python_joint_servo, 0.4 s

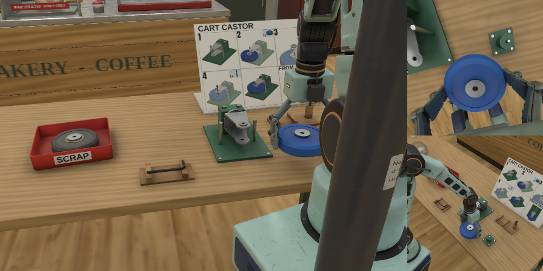R joints 18 17 -9 129 4 34 -16, 358 -162 69, 1 -1 -100, -23 -97 1, 124. Torso joints 256. Base. Camera -267 366 509, 81 -35 -47, -40 -92 -1
arm.servo_j([0.316, 0.289, -0.151, 2.245, 0.063, 0.602, -0.280])
arm.gripper.move(0.124)
torso.move(0.256)
base.move(0.000, 0.000, 0.000)

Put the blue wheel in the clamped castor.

arm.servo_j([0.096, 0.236, -0.099, 2.365, 0.040, 0.491, 0.007])
arm.gripper.move(0.114)
